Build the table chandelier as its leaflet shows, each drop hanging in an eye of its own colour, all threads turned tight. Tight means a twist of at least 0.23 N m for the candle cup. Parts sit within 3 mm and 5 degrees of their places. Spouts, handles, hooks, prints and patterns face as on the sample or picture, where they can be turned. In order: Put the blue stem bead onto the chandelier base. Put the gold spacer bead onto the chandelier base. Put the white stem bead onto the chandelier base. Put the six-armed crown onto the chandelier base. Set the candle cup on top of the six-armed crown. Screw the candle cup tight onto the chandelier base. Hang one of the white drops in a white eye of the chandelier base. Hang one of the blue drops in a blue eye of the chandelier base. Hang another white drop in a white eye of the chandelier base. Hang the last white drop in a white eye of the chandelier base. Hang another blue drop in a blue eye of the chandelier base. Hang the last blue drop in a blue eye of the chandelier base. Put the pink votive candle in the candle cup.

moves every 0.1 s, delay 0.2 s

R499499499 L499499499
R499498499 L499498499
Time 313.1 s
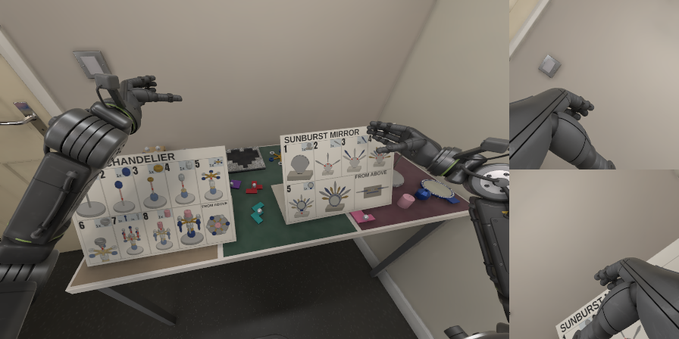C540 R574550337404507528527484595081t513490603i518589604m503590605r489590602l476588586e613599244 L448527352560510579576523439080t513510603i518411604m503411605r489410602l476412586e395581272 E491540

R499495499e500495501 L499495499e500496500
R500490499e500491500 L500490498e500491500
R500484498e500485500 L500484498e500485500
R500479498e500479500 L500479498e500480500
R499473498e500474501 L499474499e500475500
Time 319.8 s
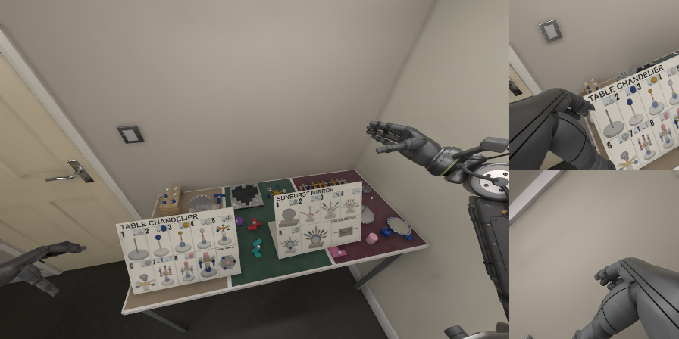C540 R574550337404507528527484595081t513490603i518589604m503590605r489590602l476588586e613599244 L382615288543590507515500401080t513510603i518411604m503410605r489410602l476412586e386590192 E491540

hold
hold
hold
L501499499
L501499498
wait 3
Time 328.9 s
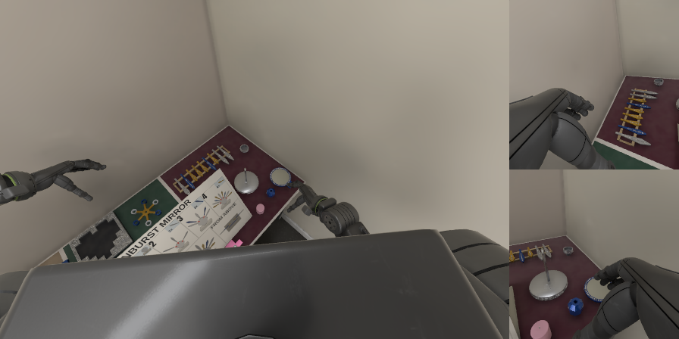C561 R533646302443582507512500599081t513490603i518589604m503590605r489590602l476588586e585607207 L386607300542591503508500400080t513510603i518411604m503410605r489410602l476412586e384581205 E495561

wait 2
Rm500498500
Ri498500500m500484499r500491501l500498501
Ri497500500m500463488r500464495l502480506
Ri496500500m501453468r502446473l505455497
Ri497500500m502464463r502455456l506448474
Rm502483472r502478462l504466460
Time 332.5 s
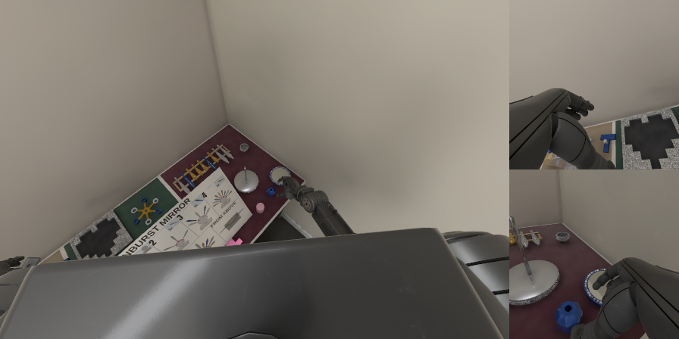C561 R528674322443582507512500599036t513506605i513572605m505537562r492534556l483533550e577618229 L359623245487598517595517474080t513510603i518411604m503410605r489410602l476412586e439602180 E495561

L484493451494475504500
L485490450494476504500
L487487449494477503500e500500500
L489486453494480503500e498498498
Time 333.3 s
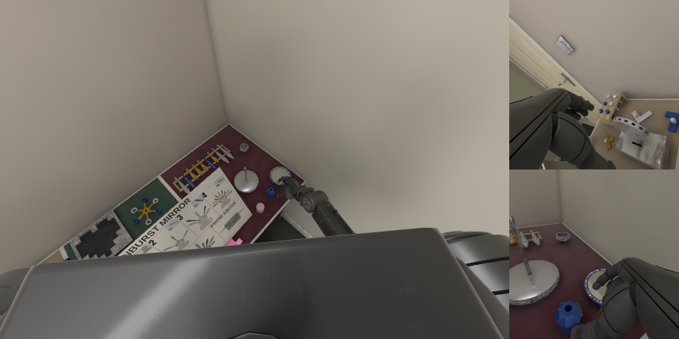C561 R528674322443582507512500599036t513506605i513572605m505537562r492534556l483533550e577618229 L350619217475597498595525517080t513510603i518411604m503410605r489410602l476412586e443604182 E495561

hold
hold
hold
hold
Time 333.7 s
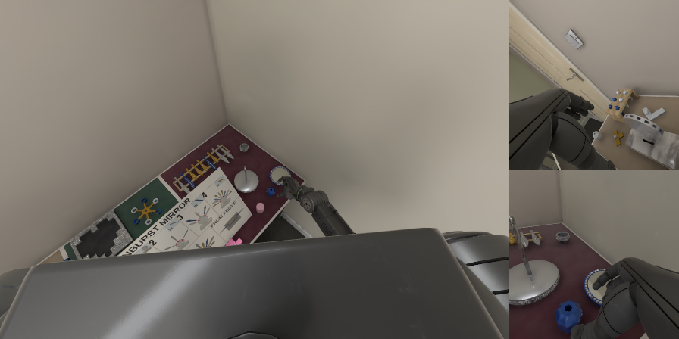C561 R528674322443582507512500599036t513506605i513572605m505537562r492534556l483533550e577618229 L349617212475597494594526524080t513510603i518411604m503410605r489410602l476412586e443604182 E495561

hold
R500500500
L500500501
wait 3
R496506500
R492511501
R488516501
R487518502
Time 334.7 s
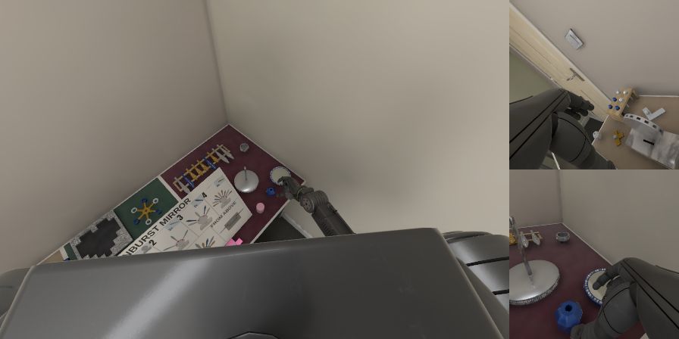C561 R528674322443582507512500599036t513506605i513572605m505537562r492534556l483533550e577618229 L349617212475597494594526524080t513510603i518411604m503410605r489410602l476412586e443604182 E495561

R487519502
R488518501
R489516501501500500500
R490513501 L501499500
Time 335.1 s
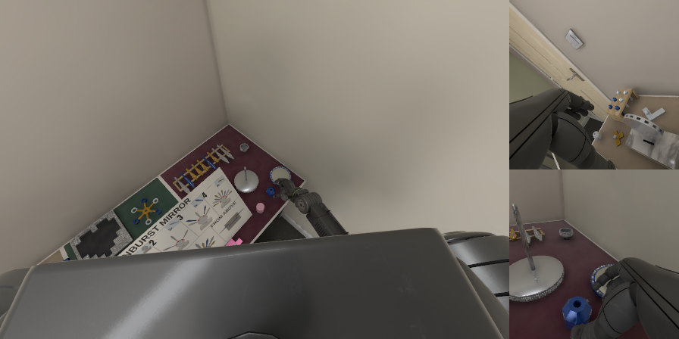C561 R524679322443582507512500599036t513506605i513572605m505537562r492534556l483533550e573619231 L349617212475597494594526524080t513510603i518411604m503410605r489410602l476412586e443604182 E495561

R493509501
hold
hold
R500501500
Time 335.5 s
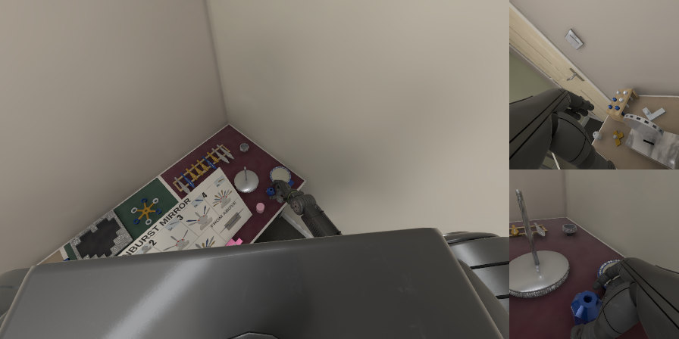C561 R520684323443582508512499599036t513506605i513572605m505537562r492534556l483533550e570620233 L349617212475597494594526524080t513510603i518411604m503410605r489410602l476412586e443604182 E495561

hold
hold
Rt500505500i500495500
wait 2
Rt500504500i500495500
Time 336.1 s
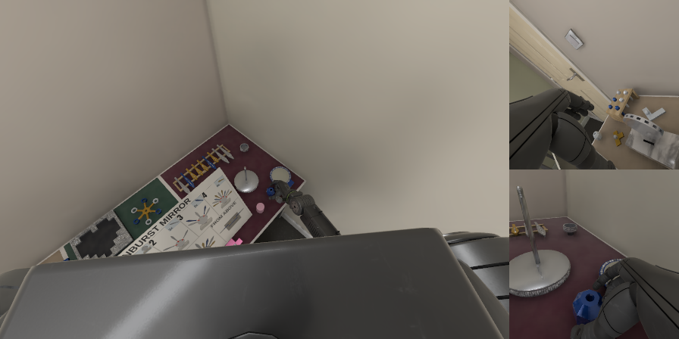C561 R520684323443582508512499599035t513507605i513572605m505537562r492534556l483533550e569620233 L349617212475597494594526524080t513510603i518411604m503410605r489410602l476412586e443604182 E495561

Rt500504500i500495500
Ri500495500
Rt500504500i500495500
Rt500504500i500495500
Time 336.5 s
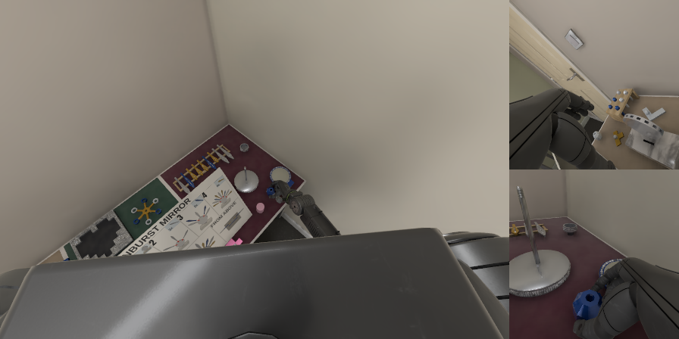C561 R520684323443582508512499599025t513513605i513564605m505537562r492534556l483533550e569620233 L349617212475597494594526524080t513510603i518411604m503410605r489410602l476412586e443604182 E495561

Rt500501500i500499500
Rt500506499i500494499r500500499
Rt500512498i501488497m500500497r500500497l500500498
Rt501515497i502485496
R501496500l500500498
R500488500t501516497i502485497m500500497r500500498l500500498
R497474503500499500500r500500498
R492459506500498500500m500500497r500500498l500500498
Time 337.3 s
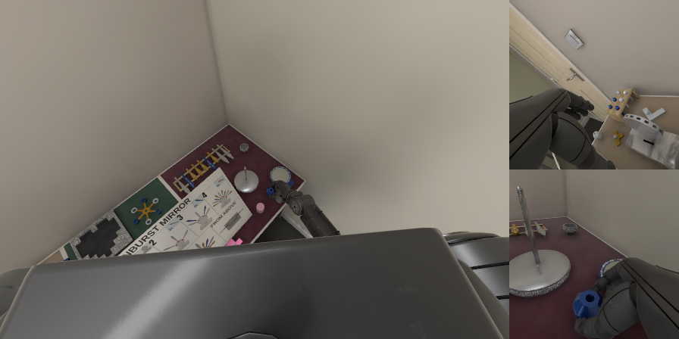C561 R520684323443582508512499599022t513515604i513561605m505537559r492534553l482533548e569620233 L349617212475597494594526524080t513510603i518411604m503410605r489410602l476412586e443604182 E495561

R485447512499496500500
R478441517499496500500t502516497i501485496m500500497r500500498l500501498
R471439522500495501500
R466439525500495501500e493503533
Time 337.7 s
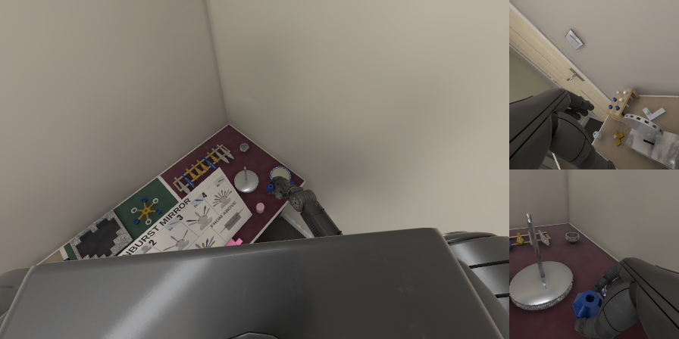C561 R518674324443582506511500599021t512515604i514561605m505537556r492533551l482533546e569620231 L349617212475597494594526524080t513510603i518411604m503410605r489410602l476412586e443604182 E495561

R463441527500495501500m500501498r500501498l500501498e495502542
R464444527500495500500e499499550
R468452524500496500500e496498546
R475461519500497500500
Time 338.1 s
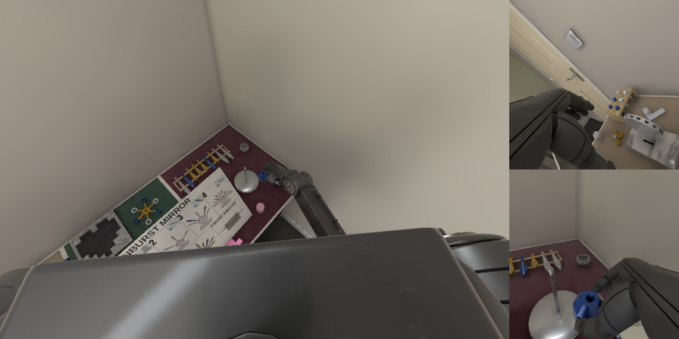C561 R510658330443582504506500600022t513515605i513561605m505537554r492533550l482534544e566621239 L349617212475597494594526524080t513510603i518411604m503410605r489410602l476412586e443604182 E495561

R484473512r500501499
R491484506
hold
hold
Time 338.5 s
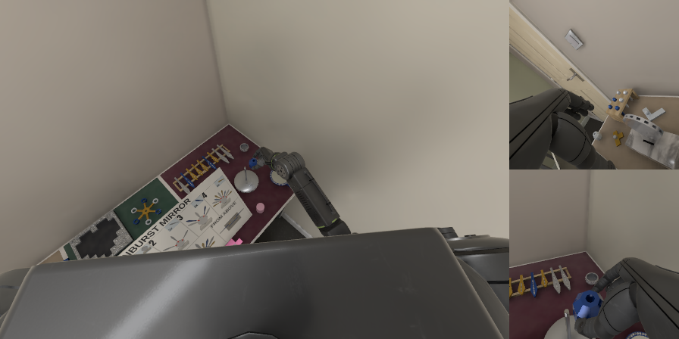C561 R500642338443582501502500600022t513515605i513561605m505538553r492534548l482535543e564621251 L349617212475597494594526524080t513510603i518411604m503410605r489410602l476412586e443604181 E495561

hold
R501500500500499500500
hold
hold
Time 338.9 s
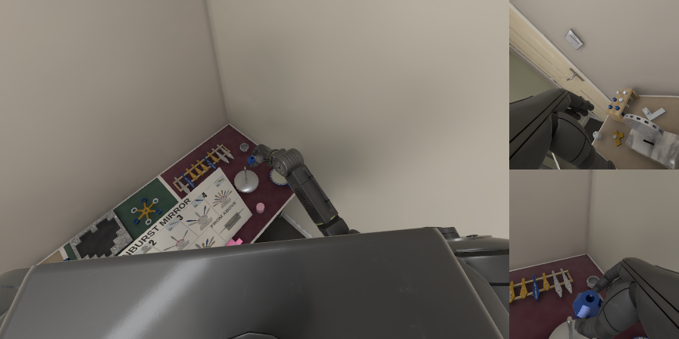C561 R498641338443582501502500600022t513515605i513561605m505538553r492535547l482535543e564621253 L349617212475597494594526524080t513510603i518411604m503410605r489410602l476412586e443604182 E495561

hold
R493501500e500499504
R486503500e499498508
R480506500e495498509
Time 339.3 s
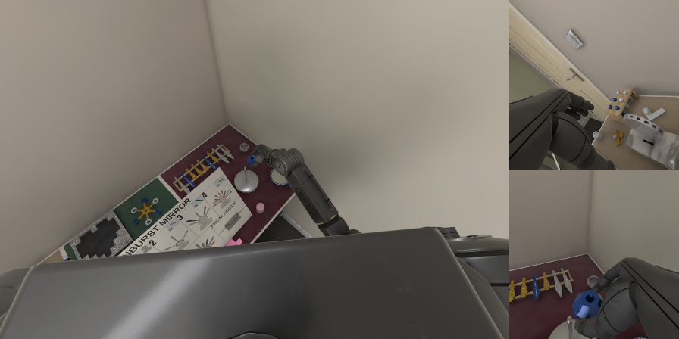C561 R498641338443582500501500600022t513515605i513561605m505538553r492535547l482535543e564620253 L349617212475597494594526524080t513510603i518411604m503410605r489410602l476412586e443604181 E495561

R479509500e495498510
R484512499500500499500e498499508
R490513499e502499507
R496513499e503499504
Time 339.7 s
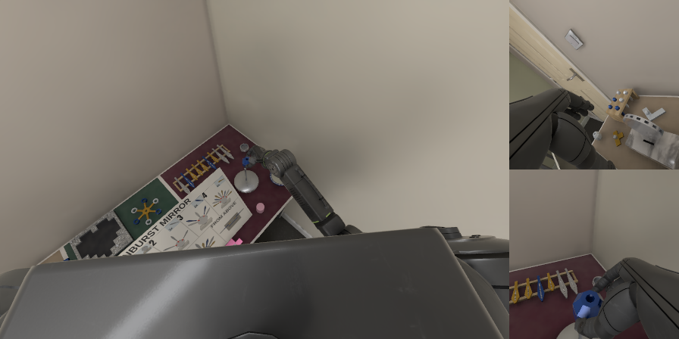C561 R493643338443582500501500600022t513515605i513561605m505538553r492535547l482535543e563620255 L349617212475597494594526524080t513510603i518411604m503410605r489410602l476412586e443604181 E495561

R499513500e502499501
R500514499e501500499
R501517500
R501526499
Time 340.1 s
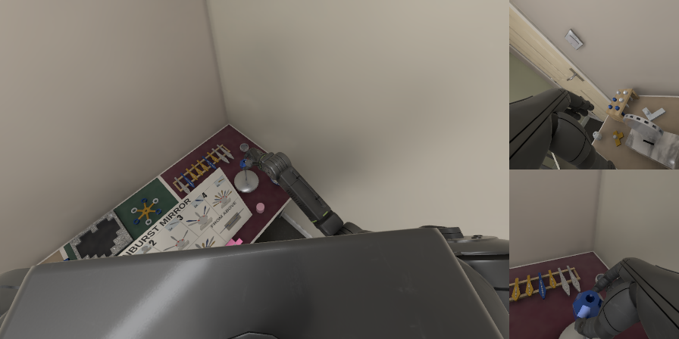C561 R491647338444583500501500600022t513515605i513561605m505538553r492535547l482535543e563620257 L349617212475597494594526524080t513510603i518411604m503410605r489410602l476412586e443604181 E495561

R501536500
R501548499e498500501
R501557499e499499505
R501558499e496499507
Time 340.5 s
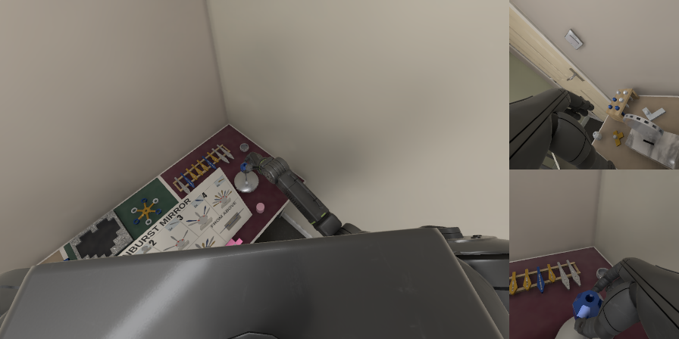C561 R491656339444583500501500600022t513515605i513561605m505538553r492535547l482535543e563620256 L349617212475597494594526524080t513510603i518411604m503410605r489410602l476412586e443604182 E495561

R501553500e492499507
R501541500e491500506
R501529499e492500504
R501517499e495500502
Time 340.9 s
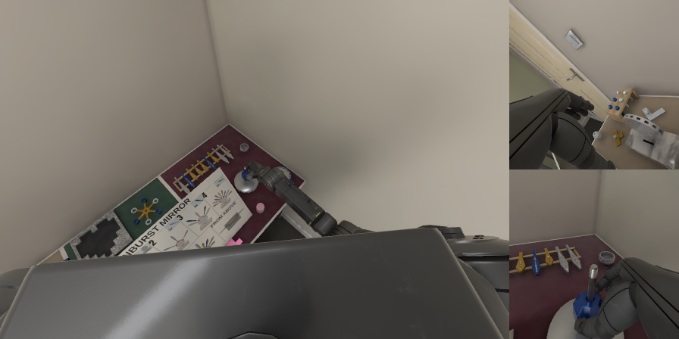C561 R490673339443582500501500600022t513514605i513560605m505538553r492535547l482535543e562620258 L349617212475597494594526524080t513510603i518411604m503410605r489410602l476412586e443604181 E495561

Re497500501
hold
hold
hold
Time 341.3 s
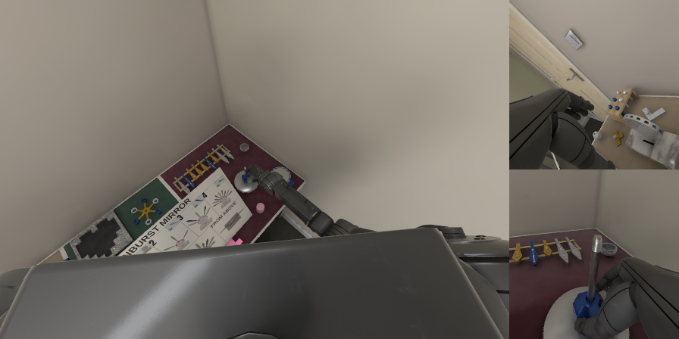C561 R491679338444583500501500600022t513515605i513561605m505538553r492535547l482535543e560620259 L349617212475597494594526524080t513510603i518411604m503410605r489410602l476412586e443604181 E495561

Rt500513498i501489498r499501500 L499500507501503500500
R501499500t500504500i500496500r500501500 L498500516502506500500
Rt500499500i500501500r500499500 L499500530504511499500
R501498500t500499500i500501500r500499500 L502500541505516498500
R505493500t500498500i500502500 L507499548507520498500e489495496
